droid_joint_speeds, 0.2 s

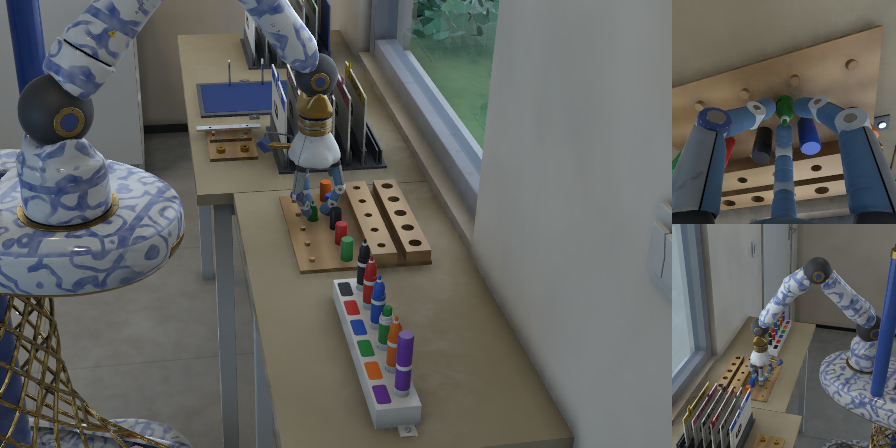R joints -48 37 -14 111 15 34 -43, 405 260 30, -1 0 -100, 39 92 -1, 22, tips 0 -18 147, 16 10 147, -17 10 147. Torso joints 509. Base. Camera 758 -1243 867, -18 85 -49, 98 22 3

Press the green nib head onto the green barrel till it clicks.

[0.03, 0.09, 0.04, 0.00, 0.03, -0.10, -0.02, 0.94, 0.000, 0.003, -0.011, -0.008, -0.010, -0.018, 0.014, -0.004, -0.016, 0.000, 0.000, 0.000, 0.00]
